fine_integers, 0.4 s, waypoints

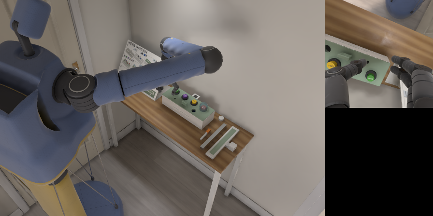R 701 -314 173, 0 0 -100, -4 100 0, 65, tips 0 -45 177, 15 43 178, -15 43 178. Base. Camera -536 -935 1441, 61 32 -72, 47 -88 0
70143,-31374,17336,-550,31362,23,6534,0,-4465,17679,1517,4296,17791,-1517,4343,17774,0,0,0

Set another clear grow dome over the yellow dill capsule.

68114,-16419,15490,-3006,31202,83,6554,0,-4408,17684,1517,4333,17796,-1517,4381,17779,3,-1,1
